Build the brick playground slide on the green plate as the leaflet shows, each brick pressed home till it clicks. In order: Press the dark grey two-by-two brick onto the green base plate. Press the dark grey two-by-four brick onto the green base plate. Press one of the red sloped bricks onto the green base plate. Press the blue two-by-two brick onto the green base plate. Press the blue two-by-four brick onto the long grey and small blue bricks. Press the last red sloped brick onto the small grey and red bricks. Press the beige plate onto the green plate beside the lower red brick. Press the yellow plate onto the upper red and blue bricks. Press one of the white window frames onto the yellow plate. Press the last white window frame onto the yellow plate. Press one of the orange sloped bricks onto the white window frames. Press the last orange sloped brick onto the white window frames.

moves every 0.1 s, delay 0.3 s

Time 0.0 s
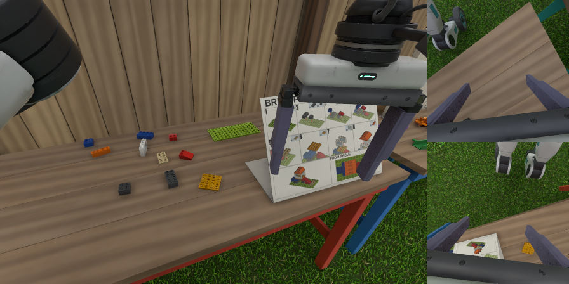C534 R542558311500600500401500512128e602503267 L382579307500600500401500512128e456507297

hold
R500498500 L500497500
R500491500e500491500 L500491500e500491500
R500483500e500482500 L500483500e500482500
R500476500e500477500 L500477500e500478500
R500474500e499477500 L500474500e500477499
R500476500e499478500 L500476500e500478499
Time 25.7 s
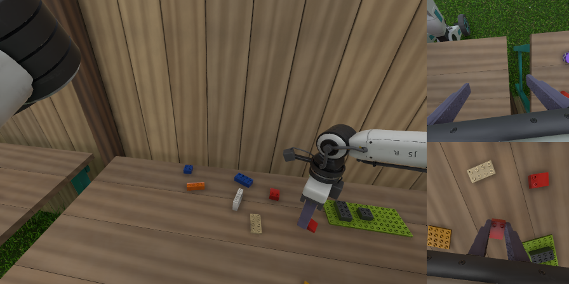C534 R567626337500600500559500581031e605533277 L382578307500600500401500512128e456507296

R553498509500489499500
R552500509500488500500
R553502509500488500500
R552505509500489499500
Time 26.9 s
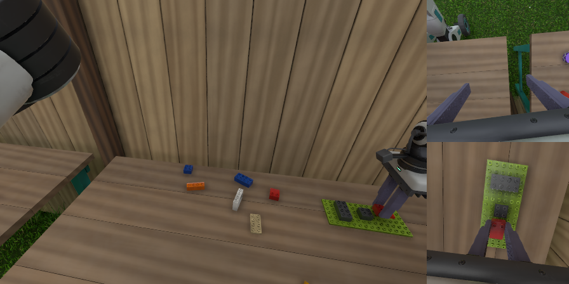C534 R626630346500600499520501598031e608546275 L382578307500600500401500512128e456507296

R500501500
hold
hold
R498501501
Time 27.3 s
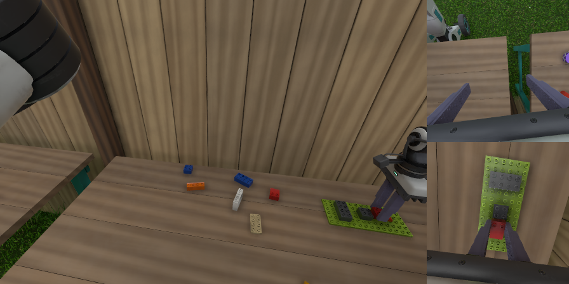C534 R626633346500600499520501598031e608548276 L382578307500600500401500512128e456507296

R497502501
R497503501
R499503500
R500503500
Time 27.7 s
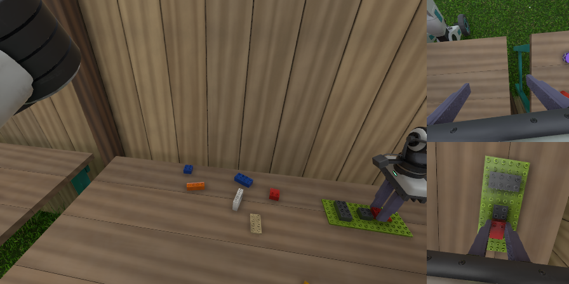C534 R626634346500600499520501598031e607548276 L382578307500600500401500512128e456507296

R500504500
R500506500
R500508500
R500511500
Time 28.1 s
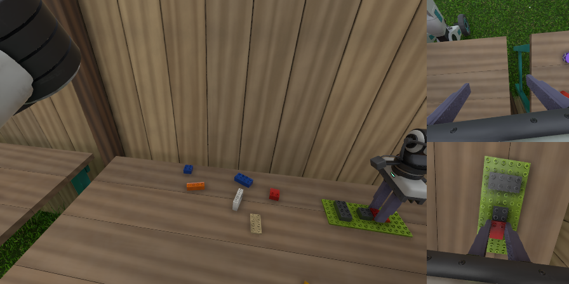C534 R625635346500600499520501598031e607549276 L382578307500600500401500512128e456507296

R500514500
R500513500
R500512500
hold
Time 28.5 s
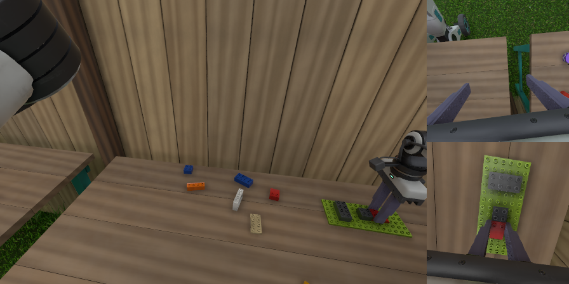C534 R626636347501600499520500598031e606550277 L382578307500600500401500512128e457507297

hold
R500506500
R500502500500500500514
R500501500
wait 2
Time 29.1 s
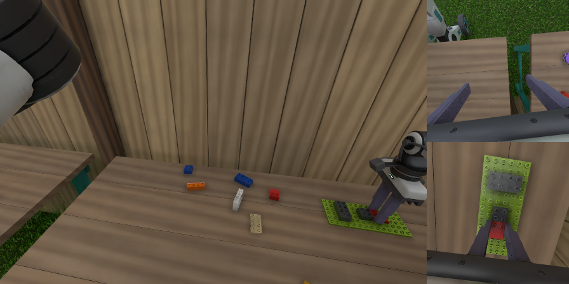C534 R626636347500600500520500598031e606550277 L382578307500600500401500512128e457507297

hold
R500500500
hold
hold
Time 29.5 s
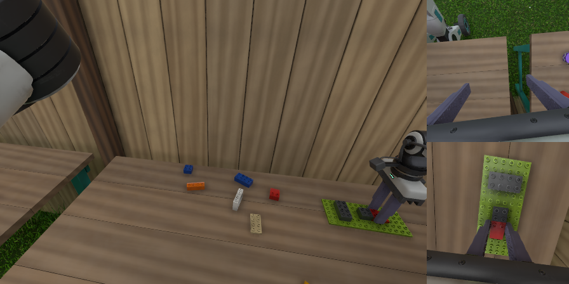C534 R625636346500600499520500598044e607550276 L382578307500600500401500512128e456507296

hold
R500488500
R498474499500500500494e508480495
R492462495500502500500
R484456489500504500500
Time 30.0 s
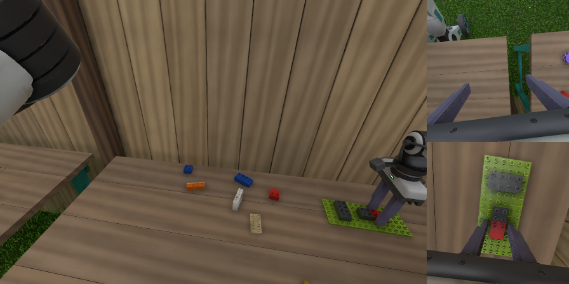C534 R625636346500600499520501598045e607550276 L382578307500600500401500512128e456507296

R480452486500505500500
R478452484500505501500
R476453484499506501500
R475454484499506500500
